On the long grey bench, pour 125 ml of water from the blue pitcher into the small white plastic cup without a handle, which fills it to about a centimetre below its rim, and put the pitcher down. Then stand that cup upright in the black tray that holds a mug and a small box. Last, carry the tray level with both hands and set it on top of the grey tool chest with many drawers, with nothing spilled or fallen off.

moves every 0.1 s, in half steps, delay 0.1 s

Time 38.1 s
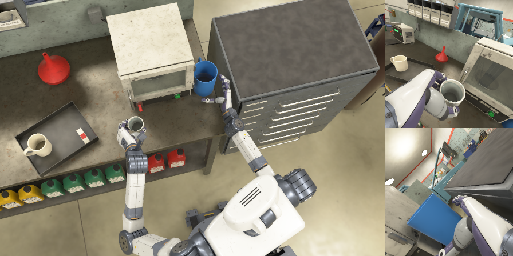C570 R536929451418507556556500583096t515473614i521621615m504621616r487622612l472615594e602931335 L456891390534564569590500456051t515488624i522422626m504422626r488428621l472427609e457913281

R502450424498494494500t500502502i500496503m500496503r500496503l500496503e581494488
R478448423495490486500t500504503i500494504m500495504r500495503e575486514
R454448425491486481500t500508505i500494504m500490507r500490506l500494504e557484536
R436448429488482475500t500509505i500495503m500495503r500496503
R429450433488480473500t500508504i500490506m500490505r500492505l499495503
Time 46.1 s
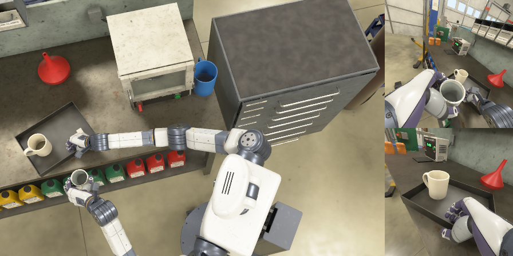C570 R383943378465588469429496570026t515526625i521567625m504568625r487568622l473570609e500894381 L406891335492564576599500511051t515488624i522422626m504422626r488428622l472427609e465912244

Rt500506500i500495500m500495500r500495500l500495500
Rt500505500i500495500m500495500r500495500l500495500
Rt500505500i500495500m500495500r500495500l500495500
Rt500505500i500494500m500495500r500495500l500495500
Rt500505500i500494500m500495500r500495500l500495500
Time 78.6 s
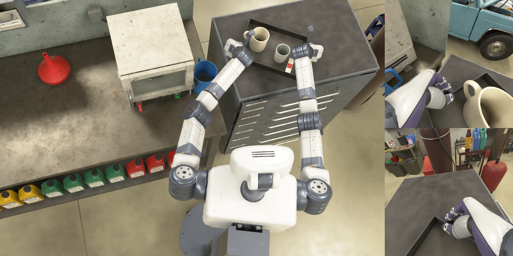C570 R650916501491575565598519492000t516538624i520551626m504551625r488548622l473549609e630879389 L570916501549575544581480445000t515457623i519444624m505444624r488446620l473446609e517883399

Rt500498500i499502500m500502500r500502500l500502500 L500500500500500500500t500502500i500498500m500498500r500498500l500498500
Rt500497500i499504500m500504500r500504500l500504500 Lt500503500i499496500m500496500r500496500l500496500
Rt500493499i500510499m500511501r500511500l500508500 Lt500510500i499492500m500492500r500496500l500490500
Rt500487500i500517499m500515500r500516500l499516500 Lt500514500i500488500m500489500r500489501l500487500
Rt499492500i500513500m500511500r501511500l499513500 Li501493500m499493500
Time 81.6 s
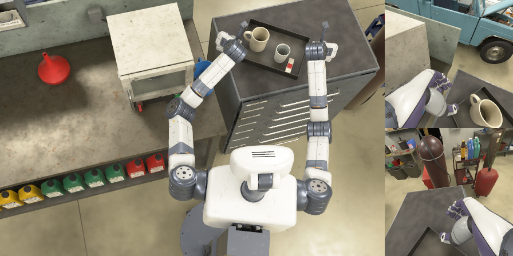C570 R652882483491575565598519492044t515517625i521577625m504577626r487577622l473579609e641885383 L557882488549575544581480445044t515483625i521424626m504423626r488423622l473421609e501880401

hold
hold
hold
hold
hold
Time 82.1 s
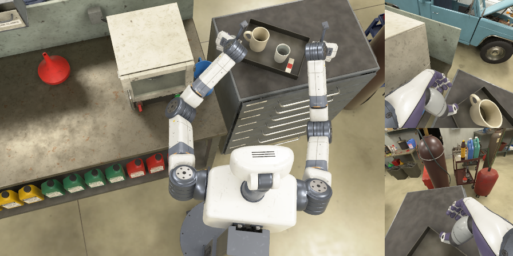C570 R652882483491575565598519492044t515517625i521577625m504577626r487577622l473579609e641885383 L557882488549575544581480445044t515483625i521424626m504423626r488423622l473421609e501880401

hold
hold
hold
hold
hold
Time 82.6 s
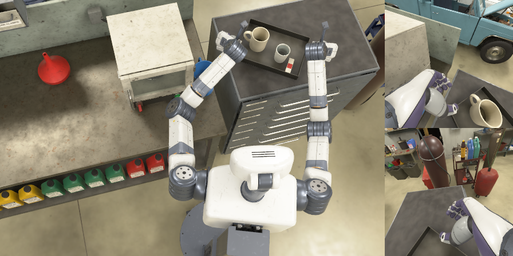C570 R652882483491575565598519492044t515517625i521577625m504577626r487577622l473579609e641885383 L557882488549575544581480445044t515483625i521424626m504423626r488423622l473421609e501880401

hold
hold
hold
hold
hold
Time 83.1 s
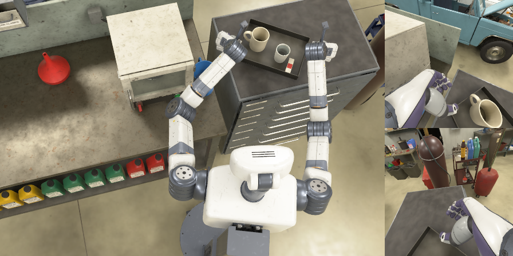C570 R652882483491575565598519492044t515517625i521577625m504577626r487577622l473579609e641885383 L557882488549575544581480445044t515483625i521424626m504423626r488423622l473421609e501880401

done
